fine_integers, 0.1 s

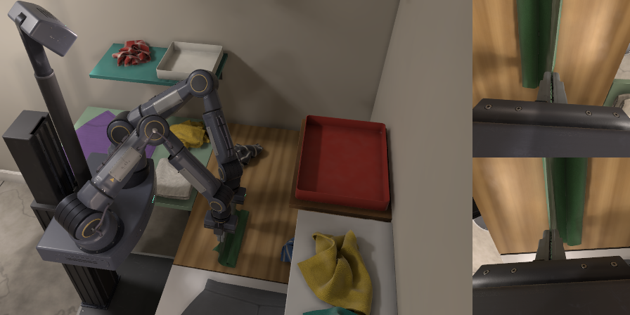R 446 -16 832, -5 0 -100, 100 -6 -5, 2. L 456 115 833, -4 0 -100, -100 6 4, 2. Base. Camera 681 -927 2154, -13 70 -70, 99 16 -2
44569,-1638,83233,-22581,-21368,520,188,45572,11483,83288,21338,-22659,-460,189,0,0,0

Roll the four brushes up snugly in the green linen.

46659,-1799,83721,-22407,-21191,850,384,47740,11336,83745,21158,-22479,-887,385,1,0,2
